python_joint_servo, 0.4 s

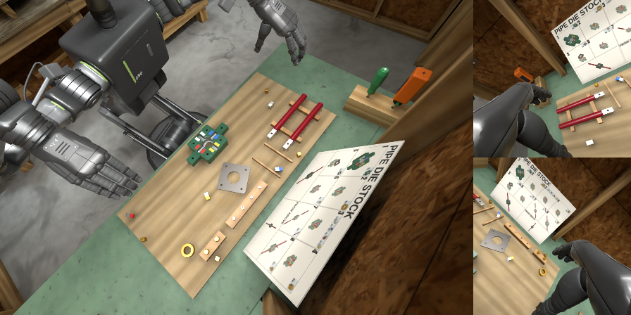R joints 147 73 -88 104 -85 99 -148, 431 -376 320, 0 0 -100, 100 0 0, 96, tips 15 -12 123, 21 106 124, 4 106 125, -13 107 122, -28 104 102. L joints 120 25 -72 81 72 -97 53, 597 98 289, 0 0 -100, -100 0 0, 96, tips 15 12 123, 21 -106 124, 4 -106 125, -13 -107 122, -28 -104 102. Torso joints 166. Base. Camera 784 -378 742, -28 31 -91, 87 48 -10
right.servo_j([2.558, 1.274, -1.543, 1.824, -1.485, 1.727, -2.584])
right.gripper.move(0.096)
right.move_thumb(0.015, -0.012, 0.123)
right.move_index(0.021, 0.106, 0.124)
right.move_middle(0.004, 0.106, 0.125)
right.move_ring(-0.013, 0.107, 0.122)
right.move_little(-0.028, 0.104, 0.102)
left.servo_j([2.092, 0.428, -1.258, 1.410, 1.259, -1.695, 0.920])
left.gripper.move(0.096)
left.move_thumb(0.015, 0.012, 0.123)
left.move_index(0.021, -0.106, 0.124)
left.move_middle(0.004, -0.106, 0.125)
left.move_ring(-0.013, -0.107, 0.122)
left.move_little(-0.028, -0.104, 0.102)
torso.move(0.166)
base.move(0.000, 0.000, 0.000)

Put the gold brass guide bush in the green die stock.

right.servo_j([2.556, 1.279, -1.544, 1.823, -1.484, 1.725, -2.588])
left.servo_j([2.093, 0.423, -1.260, 1.406, 1.258, -1.697, 0.920])
base.move(0.002, -0.006, -0.022)
